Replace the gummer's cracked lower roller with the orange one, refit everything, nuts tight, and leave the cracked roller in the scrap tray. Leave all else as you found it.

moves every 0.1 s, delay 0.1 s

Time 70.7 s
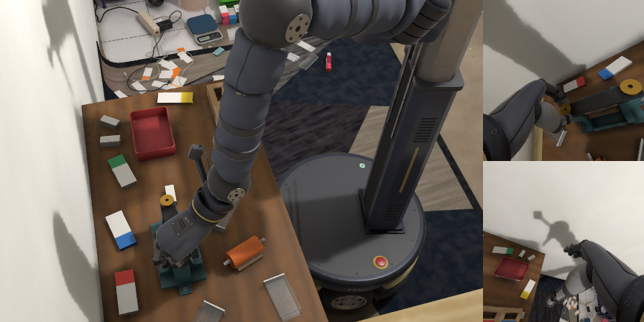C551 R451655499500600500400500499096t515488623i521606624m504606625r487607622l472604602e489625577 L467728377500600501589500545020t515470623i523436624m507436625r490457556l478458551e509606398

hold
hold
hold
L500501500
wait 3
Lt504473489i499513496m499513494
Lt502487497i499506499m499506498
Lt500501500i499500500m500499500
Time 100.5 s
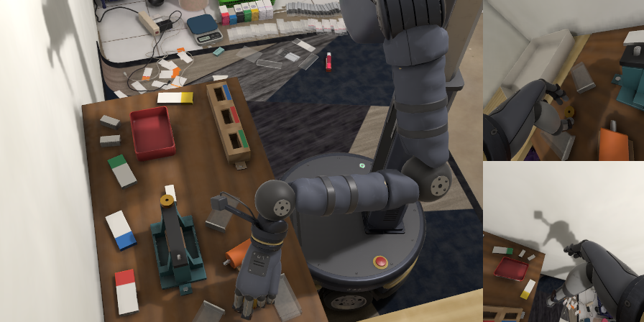C551 R451655499500600500400500499096t515488623i521606624m504606625r487607622l472604602e489625577 L500744363500600500532500595037t515479624i524428625m506427625r490460562l479461557e586709407

L484465519500526500500r500500502
L479476523500533500500r500500502l500500501
L476486525501537500500
L475491526501538500500
L475493527501538500500
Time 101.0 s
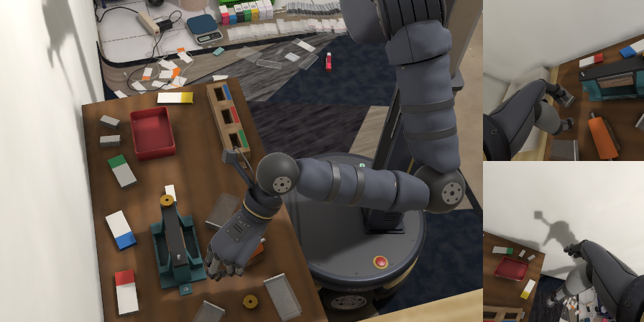C551 R451655499500600500400500499096t515488623i521606624m504606625r487607622l472604602e489625577 L488728376501600500582499557037t515479624i524427625m506427625r490460565l479461560e587700393

L475493527501538500500r500500501
L475492527501538501500
L475493527501538501500
L475493526501538501500
L475492526501538501500
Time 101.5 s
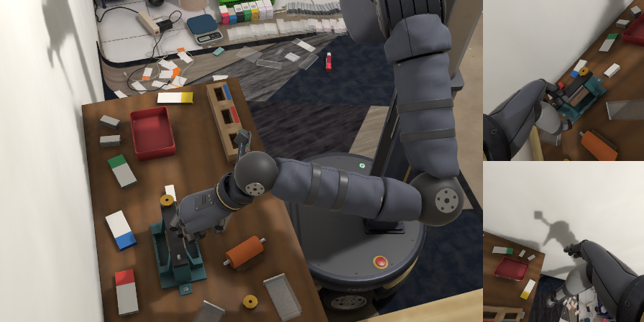C551 R451655499500600500400500499096t515488623i521606624m504606625r487607622l472604602e489625577 L475723391501600500599499488037t515479624i524427625m506427625r490460566l479461560e576688379

L475492526501538501500
L474493526501538500500
L474496526501538500500e451499504
L476500526501537501500e451505512
L482512520501528501500
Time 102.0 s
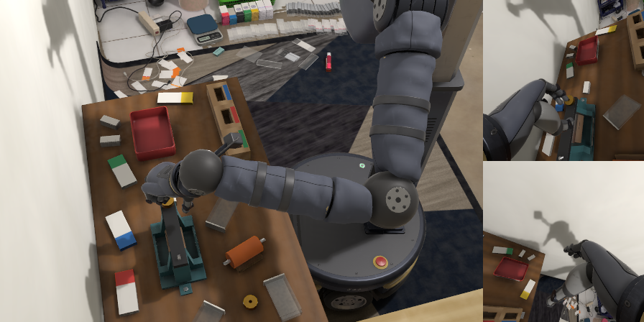C551 R450655499500600500400500499096t515488623i521606624m504606625r487607622l472604602e489625577 L462720406501600500567499426037t515479624i524427625m506427625r490460566l479461560e553685378

L489523512500517501500t500497500i499503500m501503500
L495522506500508500500t500493499i499504499m500503499r500499499l500500499
L499514501t500498500i500503500m500503500r500499500l501500500
L500507499t500497500i500504500m500504500
Lt500498501
